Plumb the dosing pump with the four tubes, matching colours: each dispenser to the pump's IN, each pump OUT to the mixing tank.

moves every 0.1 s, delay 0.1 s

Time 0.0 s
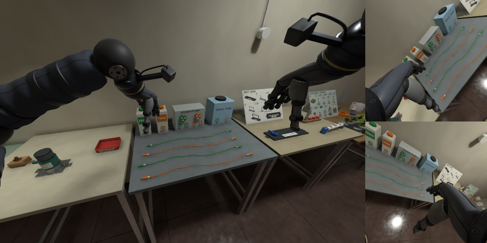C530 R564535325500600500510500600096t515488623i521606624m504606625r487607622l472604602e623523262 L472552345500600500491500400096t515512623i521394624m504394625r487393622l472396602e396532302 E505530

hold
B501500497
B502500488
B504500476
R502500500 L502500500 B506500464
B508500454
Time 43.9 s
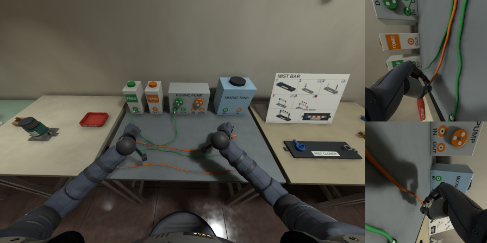C547 R564636354573566515480501598000t515536625i516555626m507544565r490542558l479541553e588623267 L425637355432566533456499410000t515464625i516445626m507456565r490459558l479460553e394616258 E500547

R474487517500482501500 L514485517499515499500r500500502
R474489517499482501500 L516487518499516499500
R474490518499481501500e504490515 L516489519499516499500
R473490518500481501500i501493498m500500501r500499501l500500501 L516490519499516499500t501494498i501507498l500500501
R474491519500481501500t501508498i501492498 L516490519499516499500t501493498
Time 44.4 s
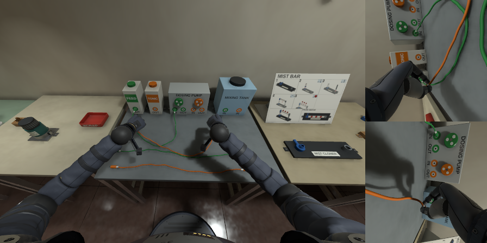C547 R549629364563567538447501585000t515536625i516555626m507544567r490542559l479541554e589619274 L433630365445567550432499427000t515464625i516446626m507456567r490459560l478460554e391610265 E500547

R474492519499481501500t501509497i501491497 L517491519500515499500t501492498i502508498m500500499r499499499l500499500
R474493518499482501500t501510497i502490497m500500499r499501499l500500499 L517493520500515499500t501491498i502509497m500500498r499499498l500499498
R473494518499482502500t501511497i502489497m500500498r499501498l500500498 L517495520499516499500t501492498i501508497m500499498
R473496519499481502500t501512496i502488496m500500497l500501498 L516495520499516499500t501491498i501509497m500499498r500499498
R473497519500481501500m500500497r500501497l501501498 L517497520499516498500t501490497i501510497l501500499
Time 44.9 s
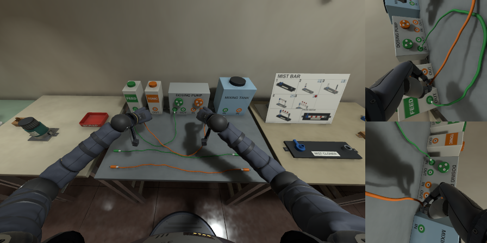C547 R533625375545569557421501561000t515537625i517554626m507544566r490542559l478541553e588613283 L444626377463569562413499450000t515464625i517446626m507456565r490458558l478459553e390604275 E500547

R473499519500481501500 L518499520499515498500m500500498r500499498
R474501519499482502500m500501498l500500498 L516501519499514499500t501490497i502511496l500499499
R477503517499484502500 L514502516500513499500t501491497i502510496
R480504513500486501500 L512503513500511499500t501490497i502511496
R485504509500489500500 L509503509500508500500t501493498i501508498m500500501r500500501l501501500
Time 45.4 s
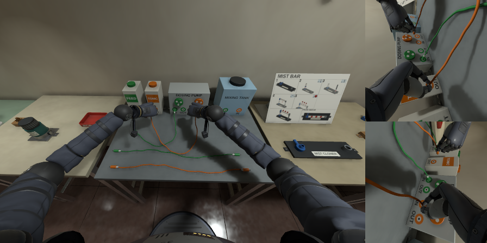C547 R519626386523571567405500532000t514537625i516554626m507545563r490543556l478541551e586606292 L453626387482570569403500475000t515464625i517446626m507455563r490457556l478458551e392597285 E500547

R490502506500493501500t502511497i502489497 L506502506500505500500t500494498i500507498m500500502r500501502l501501502
R495501503500497501500t501508498i501492498m500500501r500500501l501500501 Lm500501503r500501503
Rm500499503r500499502l501499502 Lm500501503l501501502
R500499500r500499503l501499503 Lt501491498r500501502
Rm500499503
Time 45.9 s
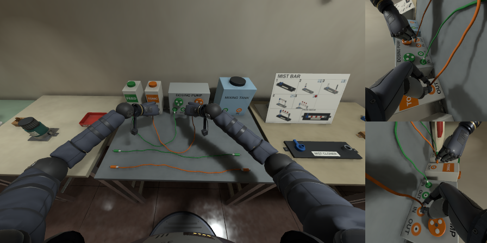C547 R514627388516571569403500523000t514536625i516554626m507545564r490542557l478541552e584604295 L455627389486570570402500481000t514466625i517449625m507456566r490458559l478459553e394596288 E500547

L500500500t501490498i501506498m500500501l500500501
hold
L500504501499503500500
L498510504498508500500
L497512508498510500500t501489497i501506498
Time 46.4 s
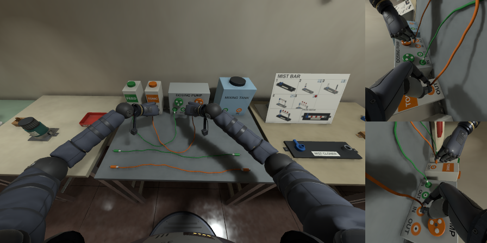C547 R515627388516571569403500523000t514536625i516554626m507544567r490542559l479540554e584604295 L455628389488571570402500482000t514466625i517449625m507456567r490459560l478460555e394596288 E500547

L498511510498509499500
L499507508499506499500
L500503504499503500500
hold
hold
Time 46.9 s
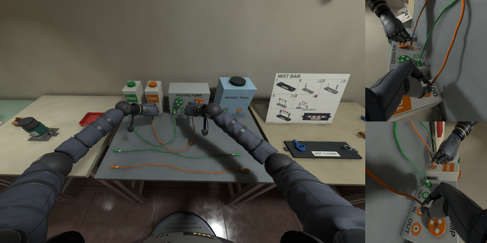C547 R515627388516571569403500523000t514536625i516554626m507544567r490542559l479540554e584604295 L455633393497573568400500496000t514466625i517449625m507456567r490459560l478460555e397595291 E500547

L499500500502499500500
L499500501503498500500
L500500502502499500500
L500499504
L500499505
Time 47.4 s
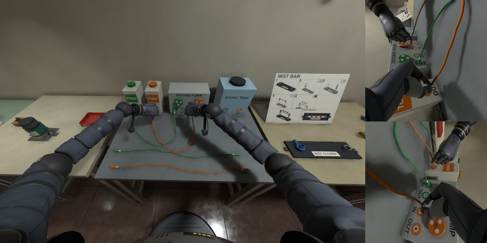C547 R515627388516571569403500523000t514536625i516554626m507544567r490542559l479540554e584604295 L455633394496571570400500495000t514466625i517449625m507456567r490459560l478460555e397595291 E500547

L500499505
R500501500500499500500 L500499505
R501502500 L499499507t501488497i501506498
R502503501499499500500 L499499508t500487497i501507498
R501503502498498500500 L499499509t500486496i501508497m500500499r500500499l500500499
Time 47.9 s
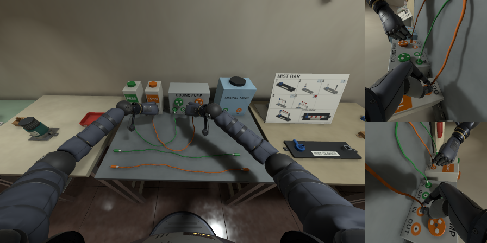C547 R515627389516571569403500522000t514536625i516554626m507544567r490542559l479540554e585604296 L454632397496571570400500495000t516466626i517450625m507456567r490459560l478460555e398595293 E500547

R501503503 L498499510t499485496i501509497m500499498r500499498
R501505503499498500500 L498499511t499484496l500499498
R502506503499498500500 L497499513t499486496m500499498r500499498
R502505504498498501500 L497499514r500500499
R502506504498498500500 L497500516l501500500
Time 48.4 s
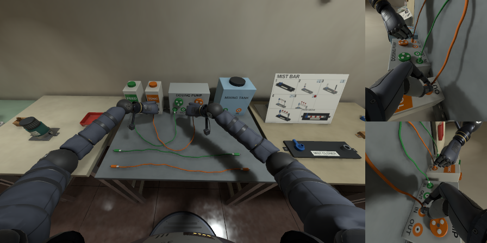C547 R515628390513572568402500519000t514536625i516553626m507544567r490542559l479540554e585603297 L454632399497572569400500495000t518466626i517450625m507455565r490458558l478459553e400595295 E500547

R502506505498498500500 L496500517
R501506505498497500500 L496502513
R501506506
R501506507499498500500 L494503513
R501506507498498500500
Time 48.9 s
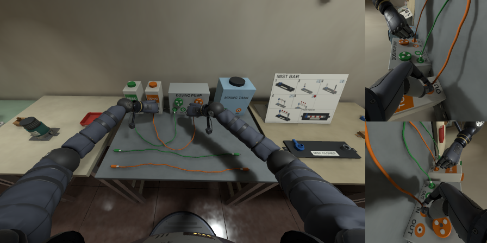C547 R516630391510574567401500515000t514536625i516553626m507544567r490542559l479540554e586602298 L454632400497572569400500495000t519466626i517452625m507455565r490458558l479459553e401594297 E500547

R501505506498498500500 L495503509
R500505506 L497503504
R500504506499499500500 L498503501
R499502504 L499503497
R500501502 L500503495
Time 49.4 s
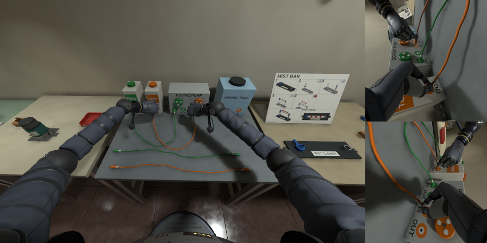C547 R517632392508575566401501512000t514536625i516553626m507544567r490542559l479540554e585600298 L454632398497571570400500495000t518465626i517451625m507455565r490458558l479459553e400595294 E500547

R500501501 L501503495
Lt501489497i501508497
L500502498t502488497r500499499l500500499
Lt502489497i502507497
Li501508497
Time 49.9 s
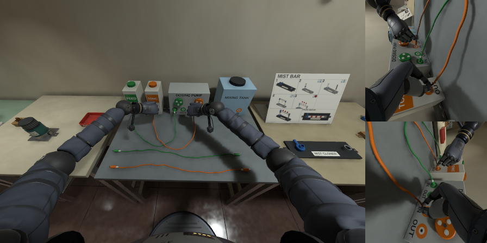C547 R517632392508575566401501512000t514536625i516553626m507544567r490542559l479540554e585600298 L454632397496571571400500495000t514462625i517452625m507455565r490458558l479459553e398595293 E500547

L500502499i501508497r500501501l500500501
R500500501 Lt502494498i500502499m500501502r500501502
R499500503501501500500 Lt502503499i499491501m500501506r500501503l501503503
R499500504 Lt502510499i498483501m499502508r500502507l500501504
R500500504 Lt502510500i498481502m499501507l500501503
R500499505 Lt501509500i498487499m500500504r500500504l500500502
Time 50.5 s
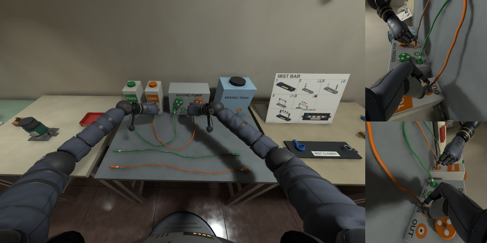C547 R517633394509575566401500512000t514536625i516553626m507544567r490542559l479540554e584600298 L454632396496571570400500495001t515466624i516443626m506457571r490459562l478461556e398595292 E500547

R500499506 Lt500504500i499495499r500500502l500500502
R502499507
R503500509
R504500510t500511497i501492497 Lr500500501l501500502
R504500511t500512497i502491497m500500499r500500499
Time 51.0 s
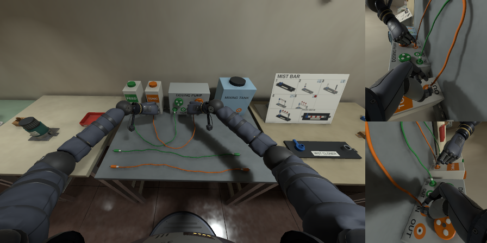C547 R516632396508575566401500512000t516536625i516552626m507544567r490542559l479540554e583599300 L454632397496571570400500495011t515472624i515435625m507457574r490460566l478460558e398595293 E500547

Rt500513496i502491497l500501499
R504500509t499516496i501492497m500501498
hold
R504501508501500500500
Rt498517496i501493498
